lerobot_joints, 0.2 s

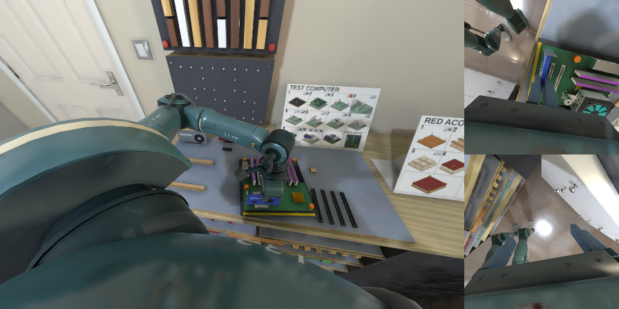R joints 99 83 -94 118 -86 94 -145, 362 -380 216, 0 0 -100, 0 -100 0, 110. L joints 70 52 -84 128 -105 90 31, 339 175 110, -1 0 -100, 70 71 -1, 7. Torso joints 437. Base. Head 46 44. Camera 86 59 548, 50 51 -70, 72 -69 0
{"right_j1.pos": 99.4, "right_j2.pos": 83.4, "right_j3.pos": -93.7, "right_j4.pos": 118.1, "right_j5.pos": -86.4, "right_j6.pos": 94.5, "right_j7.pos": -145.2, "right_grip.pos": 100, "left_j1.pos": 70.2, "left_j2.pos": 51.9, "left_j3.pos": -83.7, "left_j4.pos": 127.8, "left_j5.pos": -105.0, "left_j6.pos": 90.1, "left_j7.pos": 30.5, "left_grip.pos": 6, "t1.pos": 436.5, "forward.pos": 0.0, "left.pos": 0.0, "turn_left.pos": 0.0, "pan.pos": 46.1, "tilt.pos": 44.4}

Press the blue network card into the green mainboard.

{"right_j1.pos": 99.4, "right_j2.pos": 83.4, "right_j3.pos": -93.7, "right_j4.pos": 118.1, "right_j5.pos": -86.4, "right_j6.pos": 94.4, "right_j7.pos": -145.2, "right_grip.pos": 100, "left_j1.pos": 70.2, "left_j2.pos": 51.9, "left_j3.pos": -83.7, "left_j4.pos": 127.8, "left_j5.pos": -104.9, "left_j6.pos": 90.1, "left_j7.pos": 30.4, "left_grip.pos": 0, "t1.pos": 436.5, "forward.pos": 0.2, "left.pos": -0.2, "turn_left.pos": 0.0, "pan.pos": 46.0, "tilt.pos": 44.4}
